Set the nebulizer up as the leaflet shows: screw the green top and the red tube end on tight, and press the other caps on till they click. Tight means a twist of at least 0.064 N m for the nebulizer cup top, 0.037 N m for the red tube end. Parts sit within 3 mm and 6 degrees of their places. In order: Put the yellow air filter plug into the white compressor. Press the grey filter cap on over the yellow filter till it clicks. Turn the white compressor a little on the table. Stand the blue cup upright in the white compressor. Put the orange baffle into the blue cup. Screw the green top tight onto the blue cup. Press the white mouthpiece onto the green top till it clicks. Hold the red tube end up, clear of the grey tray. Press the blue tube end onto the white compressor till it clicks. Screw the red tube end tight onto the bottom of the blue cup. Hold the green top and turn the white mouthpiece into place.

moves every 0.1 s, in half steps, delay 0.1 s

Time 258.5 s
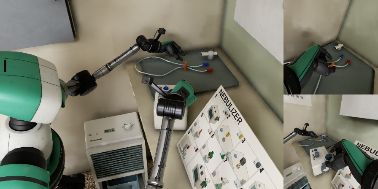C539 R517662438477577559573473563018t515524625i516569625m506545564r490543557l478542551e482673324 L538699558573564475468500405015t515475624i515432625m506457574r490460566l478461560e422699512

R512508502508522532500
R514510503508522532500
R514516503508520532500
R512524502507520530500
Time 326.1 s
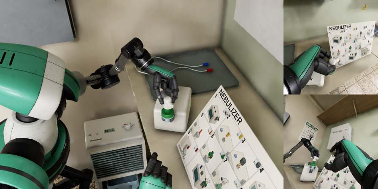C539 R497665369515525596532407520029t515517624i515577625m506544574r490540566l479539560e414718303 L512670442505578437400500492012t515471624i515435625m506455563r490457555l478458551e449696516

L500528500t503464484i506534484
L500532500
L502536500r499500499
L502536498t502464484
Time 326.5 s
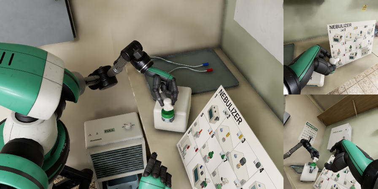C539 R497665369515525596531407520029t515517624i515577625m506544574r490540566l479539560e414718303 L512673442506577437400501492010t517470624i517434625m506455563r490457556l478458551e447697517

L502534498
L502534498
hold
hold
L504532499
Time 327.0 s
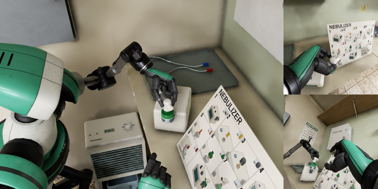C539 R497665369515525596531407519029t515517624i515577625m506544574r490540566l479539560e414718303 L511673442507577436400502492010t520470624i518434625m506455563r489457556l478458551e445698517

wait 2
L504522499
L504510499
L502502498
L502496496t501472489i502527489
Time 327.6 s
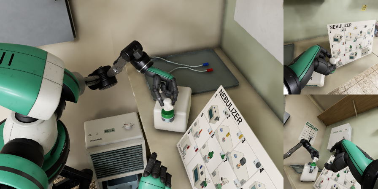C539 R497665370515525596531407520029t515517624i515577625m506544574r490540566l479539560e414718303 L512673442506577437400501492010t518470624i518434625m506455563r489457556l478458551e446697517

L500496496t501490497i501510497
Lt502500500i501500500
Lt502501500i501499500
Lt502501500i501499500
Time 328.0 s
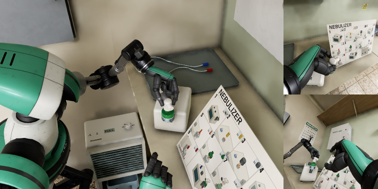C539 R497665369515525596532407520029t515517624i515577625m506544574r490540566l479539560e415718303 L512672442505578437400499492012t517471624i518433625m506455563r489457556l478458551e448697517

Lt501502500i501498500
Lt500507500i500495500m500501502r500501501l500501501
Lt498511500i498490500m500501506r500501502
Lt497509500i497493500r500502506l500501504
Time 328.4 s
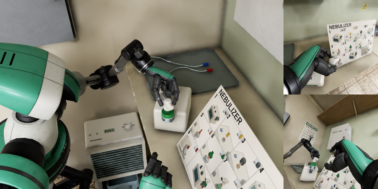C539 R497665369515525596532407520029t515517624i515577625m506544574r490540566l479539560e414718303 L512672442505578437400499492019t519476624i518428625m506456564r490457556l478459551e448696517

Li497497500m500500506r500501504l501503505
Lt498501500m500500506r500501506l501501506
Lr500501505
Lm500500503l500499503
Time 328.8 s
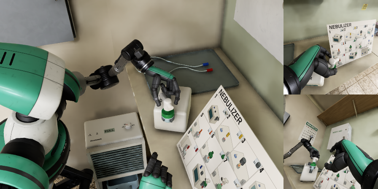C539 R497665369515525596532407520029t515517624i515577625m506544574r490540566l479539560e414718303 L512672442505578437400499492028t516483624i515423625m506456572r490459563l478461557e448696517

hold
Lr500500501l501500501
L500500504r500500501
L494496517r501500502
L486492534
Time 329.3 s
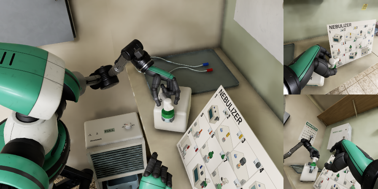C539 R497665370515525596532407520029t515517624i515577625m506544574r490540566l479539560e414718303 L512672442505578438400499492028t515483624i515423625m506456574r490460565l479460559e448696517

L478490544r500500501
L476492543r500500499
L472496531
L466502516
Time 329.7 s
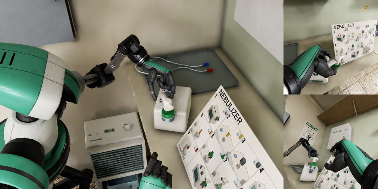C539 R497665370515525596532407520029t515517624i515577625m506544574r490540566l479539560e414718303 L508670450505578437400500492028t515483624i515423625m506456574r490460567l479460559e442696521

L463504503
L463502493
L466500484
L468500478
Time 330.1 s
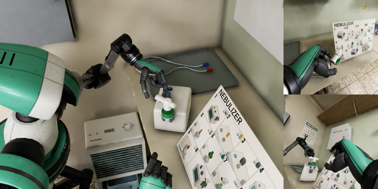C539 R497665369515525596532407520029t515517624i515577625m506544574r490540566l479539560e414718303 L501671451505578437400500492028t515483624i515423625m506456574r491460566l479460559e437698522

L475500475
L481500475
L490498485
hold
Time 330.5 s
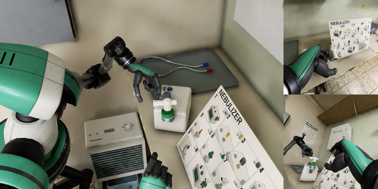C539 R497665370515525596532407520029t515517624i515577625m506544574r490540566l479539560e414718303 L496671447505578438400500492028t515483624i515423625m506456574r491460566l479460559e437698522

hold
L500500500
L500500502
L499494522
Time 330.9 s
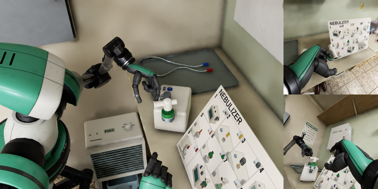C539 R497665370515525596532407520029t515517624i515577625m506544574r490540566l479539560e414718303 L495671446505578438400499492028t515483624i515423625m506456574r491460566l479460559e438697522

L504490547498498500500t500497500i500503500
L518486563496490500500t500495500i500505500
L536488565494480499500i500505500
L558488566490472499500t500496500i500505500
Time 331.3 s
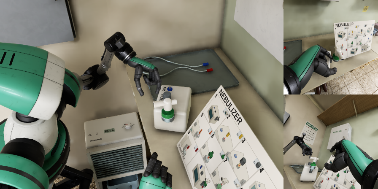C539 R497665370515525596532407520029t515517624i515577625m506544574r490540566l479539560e414718303 L498669455508577436401499487023t515480624i515427625m506456574r491460566l479460559e435699522

L573490563488466499500t500496500i500505500
L579492564488462499500t500496500
L576494566488460499500i500503499
L574498568488460499500t501487497i502513497m500500498r500500498l500500499
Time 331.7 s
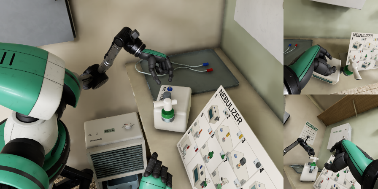C539 R497665369515525596532407520029t515517624i515577625m506544574r490540566l479539560e414718303 L511667467522572434406498467017t516476624i515431625m506456574r491460566l479460559e434699523

L572500569490460499500t500498500i500502500m500500501r499500500l500501500
L570504571490460499500t500490498i501509498m500500499r499500499l500500499
L567510575492460501500t499505501i499494501m500500501r500500501l500500501
L563514576492460501500i499495501m500500501
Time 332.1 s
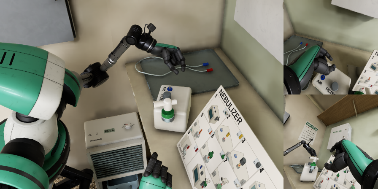C539 R497665370515525596532407520029t515517624i515577625m506544574r490540566l479539560e414718303 L527666482540566437418495443007t516469624i516438624m506456574r490460565l479461559e435697524

L559518576494458501500
L557522576494458501500
L553524577496458503500
L549530577498460504500
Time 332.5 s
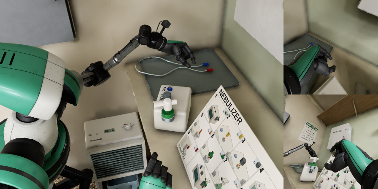C539 R497665370515525596532407520029t515517624i515577625m506544574r490540566l479539560e414718303 L540670498555564447437490423013t515473624i515434625m506456574r490460566l479461560e437695523

L545532576498460504500
L541536576499458506500
L537538573501458506500
L534542571505460507500
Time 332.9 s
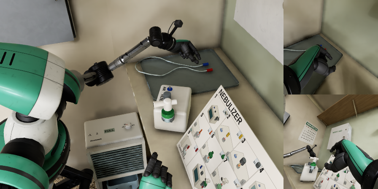C539 R497665370515525596532407520029t515517624i515577625m506544574r490540566l479539560e414718303 L551678517567566465465486407013t515473624i515433625m506456574r490460566l479461560e441694522

L530542570507460507500
L524542565509460507500
L518542563509462509500
L515544556513462510500
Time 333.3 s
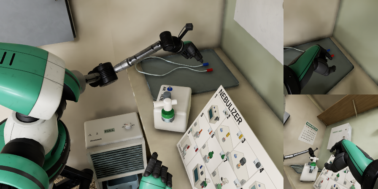C539 R497665370515525596532407520029t515517624i515577625m506544574r490540566l479539560e414718303 L557687532570571487492489401013t515473624i515433625m506456575r490460566l479461560e446694519

L513544554515464510500
L519552545513470508500
L522560537511476505500
L522560521508486503500
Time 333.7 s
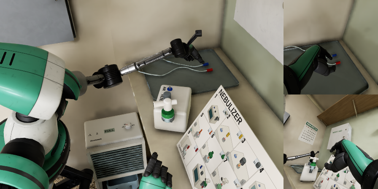C539 R497665369515525596532407520029t515517624i515577625m506544574r490540566l479539560e414718303 L560697543565575509516497401013t515473624i515433625m506456575r490460566l479461560e453694514

L519548510504494502500
L510526503
hold
hold
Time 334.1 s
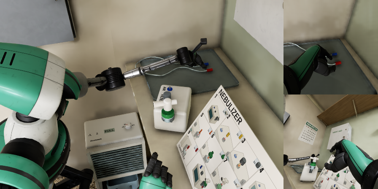C539 R497665370515525596532407520029t515517624i515577625m506544574r490540566l479539560e414718303 L563706546564576513520500402013t515473624i515433625m506456575r490460566l479461560e456695511

L500498500
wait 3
L503516506
L506532513500502500500e496502501
L508540513e496504501
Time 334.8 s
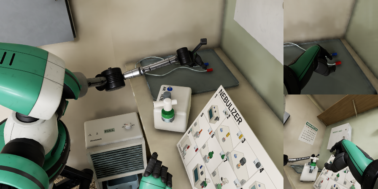C539 R497665369515525596532407520029t515517624i515577625m506544574r490540566l479539560e414718303 L563707546564576513520500402013t515473624i515433625m506456575r490460566l479461560e456696510

L509536509e498504498
L508532503
L506524503
L504516502
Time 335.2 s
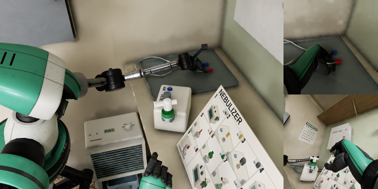C539 R497665370515525596532407520029t515517624i515577625m506544574r490540566l479539560e415718303 L565715548564576513520500402013t515473624i515433625m506456575r490460566l479461560e456696510

hold
hold
Lt499498500i500502500
Lt499496500i500504500
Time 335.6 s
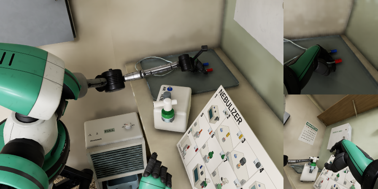C539 R497665369515525596531407520029t515517624i515577625m506544574r490540566l479539560e414718303 L566716548564576513520500402013t516473624i515433625m506456575r490460566l479461560e456697509

hold
Lt499495500i500504500
L500506500500500500500t499495500i500504500
Lt499495500i500505500
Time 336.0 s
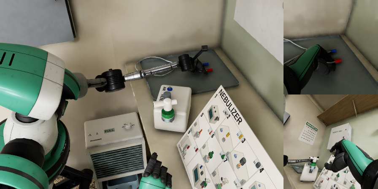C539 R497665369515525596532407520029t515517624i515577625m506544574r490540566l479539560e414718303 L566716548564576513519500402009t516471625i515438625m506456574r490460566l479461560e456697509

Lt499494500i501505500
Lt499494500i501506500
Lt499494500i501506500
Lt498493499i500506500
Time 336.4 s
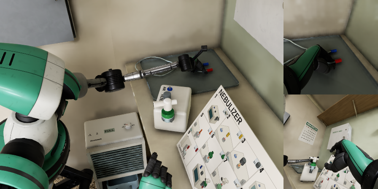C539 R497665369515525596531407520029t515517624i515577625m506544574r490540566l479539560e415718303 L566716548565575512519500402002t517467625i516443626m506456574r490460566l479461560e456697510

Lt498492499i500506499
L501506504t498491499i501507499
Li501506498
Lt498490498
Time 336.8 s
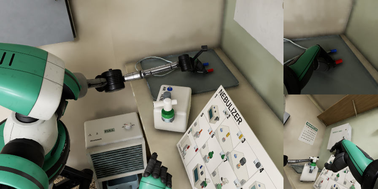C539 R497665369515525596531407520029t515517624i515577625m506544574r490540566l479539560e414718303 L566716548565575512519500402000t517464626i516447626m506456574r490460566l479461560e456697510

Lt498491498i500502499
Lt499485496i502509497m500500499r500500499l500500499
Lt500478493i503515494m500500497r500500497l500500497
Lt501472490i504520491l501500497
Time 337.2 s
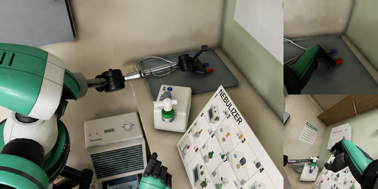C539 R497665369515525596531407520029t515517624i515577625m506544574r490540566l479539560e414718303 L566716548565575512519500402000t517464626i517450625m506456574r490460565l479461559e456697510

L500506502m500500497r500500497
Lm500500497r500500497l501499498
Lm500500497l500500498
Lm500500497r500500497l500500498
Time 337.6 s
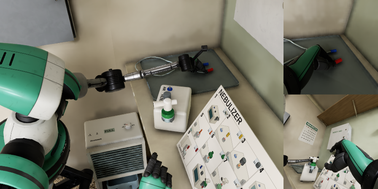C539 R497665369515525596532407520029t515517624i515577625m506544574r490540566l479539560e414718303 L566716548565575512519500402000t517462626i517450625m506456570r490460561l479460556e456697510

L500500502m500500497r500500497l500500498
L500494502m500500497l500499498
L500484502m500500497r500499498l500499498
L500474502t500479493i503516493m500500497l500499498
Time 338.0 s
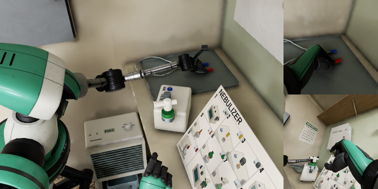C539 R497665370515525596532407520029t515517624i515577625m506544574r490540566l479539560e415718303 L566715548564576512519500402000t517462626i517450625m507456566r491460558l479460553e456697510

L500466500t499484495i502511496r499499498
L500466500m500499498r499499499l500499499
L500478500
Lr500498499
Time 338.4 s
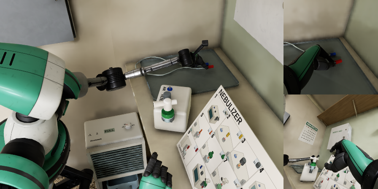C539 R497665369515525596532407520029t515517624i515577625m506544574r490540566l479539560e415718303 L566709548564576513519500402000t517461626i517449626m507455563r490459557l478458551e457695510

hold
hold
L495478495500504498500
L487458490499510496500
L474454481495520491500
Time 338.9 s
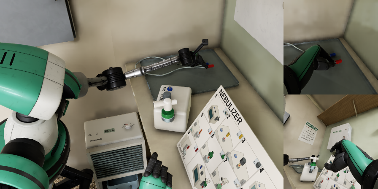C539 R497665370515525596532407520029t515517624i515577625m506544574r490540566l479539560e414718303 L566707548565575512519500402000t517461626i517449626m507455563r490457556l478458551e457694510

L461466473493528489500
L456476468494534487500i502513495
L456480466494536485500t500482494i503515494e413500554
L456482464494536485500t500481493i503517493
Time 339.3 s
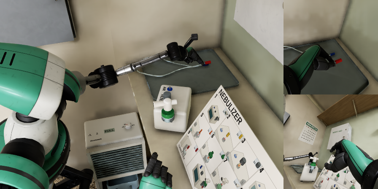C539 R497665370515525596532407520029t515517624i515577625m506544574r490540566l479539560e415718303 L559700542571571498501496400000t516461626i517449626m507455563r490457556l478458551e445696519

L456482462492536485500t499479492i502519492
L456482462492536485500t501480493i499517492
L456482462492536485500t503479492i502520491
L458482463494538487500
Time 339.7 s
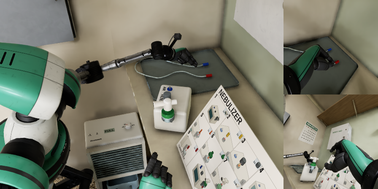C539 R497665370515525596532407520029t515517624i515577625m506544574r490540566l479539560e414718303 L551696535575563479478493403000t513458625i518451625m507455563r490457556l478458551e428695527

L458482465494538487500t504498499i500498500m500501504r500501503l501501502
L458482465492536485500t504498499m500501507r500502506l501502505
L458484467492534485500m500501508r500502507l501502506
L458482465494536485500t504486495i502512496m500499499r500499499l500500499
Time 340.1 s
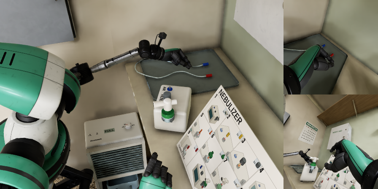C539 R497665369515525596532407520029t515517624i515577625m506544574r490540566l479539560e414718303 L542692526572554457453492412000t512459625i517450625m507456565r490458558l479459552e416699528

L460482465494536485500t503493498i501506499m500500497r500500497l500500498
L460482465492536485500r500500497
L460482465492536485500t502496499i500503499m500501500r500500501
L460482463494536485500t502497499i500501500m500500503r500500503l500500502
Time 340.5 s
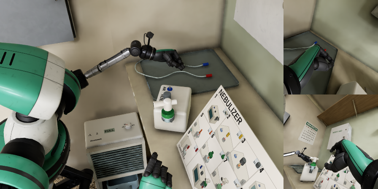C539 R497665370515525596532407520029t515517624i515577625m506544574r490540566l479539560e414718303 L533688518564545438432495427000t513459625i517450625m507456566r490459559l479460554e409706524

R500500504t500503500i500498500 L460484463494536485500t502497499i500499500m500500505r500500504l500500503
R497496524498494502500t500505500i500496500 L461482461494536485500t502495498i500501499r500501504l500500503
R496492550494488503500t500505500i500496500 L460482463492536485500t502494498i500504498m500500502r500500501
R494488578489482505500t500504500i500496500 L462482463492536485500m500500499r500500499l501500500
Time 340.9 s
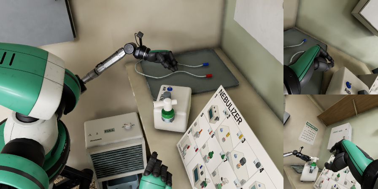C539 R497664371513526596532407520025t515519624i515575625m506544574r490540566l479539560e415718303 L523683509549534420414501449000t513459624i517448626m507456571r490459563l478460556e406711520

R492486596487476504500t500504500i500496500 L462482463494536487500m500500498l501500499
R491484606487474504500t500502500i500498500l500500499e580470508 L463482461494536485500i501504499m500500498r500500498l500500498
R490484610487474506500t500507499i500493499m500500498r500500498l500500498 L463482461494536485500
R490484610485476506500t499500500i499500500m500499500r500500499l501500500 L463482461494536485500m500500499l500500499
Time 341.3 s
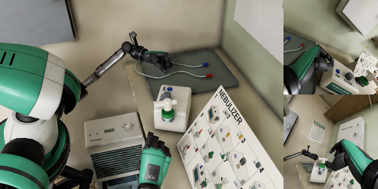C539 R495662387499533594530410531019t515523624i516571625m506544574r490540566l479539560e429713304 L516680502533527409405508468000t513459624i517448625m507456570r490459562l479460556e408715517

R490484610485476506500t500506499i500494499m500500499l501500500 L463480461494536487500
R490484610487474506500t500498501i500501501m500500501r500500501l500500501 L463482461492536487500
R490484612487474506500e585464563 L463482461492536485500t502496498
R490484612487474504500e582458571 L463482461494536485500i501503499
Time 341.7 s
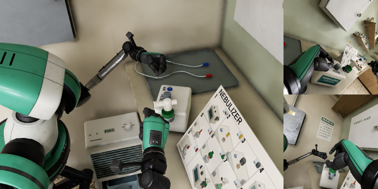C539 R492659413478542588526416547013t515528624i515567625m506543573r490540565l479539559e447707312 L506675492508519402402518495000t513459624i517448625m507456568r490459561l479460555e412718514

R490482612485474504500 L461480461494536485500
R490484612485474504500 L461480459494536485500
R490484614487476506500 L463480459494536485500
R488486609487478506500 L463480459494536485500
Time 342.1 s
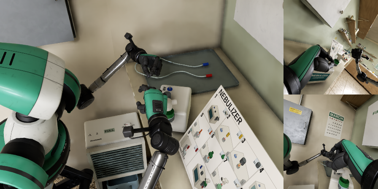C539 R489656435460550577519422560016t515525625i515569626m506543574r490540566l478539560e463698329 L497672484485515402406529519000t513459624i518449625m507456568r490459561l479460555e416719512

R487490601489480505500e537454591 L463480461494536487500
R482500578494486503500 L466482464494532487500
R479510552496494501500 L472486468495526489500
R487510525498498500500 L482492480497514494500
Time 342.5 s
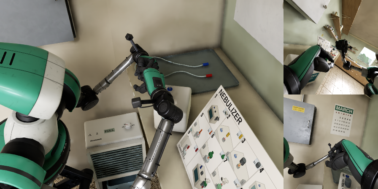C539 R486655456448554566512428568016t515525625i515569626m506543574r490540566l478539560e471690347 L489668476463514408417539540000t513459624i518449625m507456568r490459561l479460555e421720510

hold
L500498500
Lt501496499
hold
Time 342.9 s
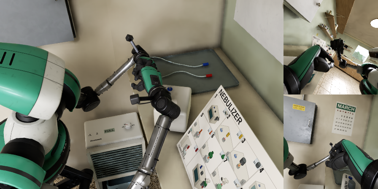C539 R484657459447555565511429569016t515525625i515569626m506543574r490540566l478539560e471690349 L486667474458514411421542544000t513459624i518449625m507456568r490459561l479460555e422721509

hold
Li500502499
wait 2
R488494502495504511500t500502500i500498500 L505496523
R477486505489508523500 L514494548t501497499
R475480507488512529500 L524494563502498502500t501502500i499497501m500500501r500500501l500500501
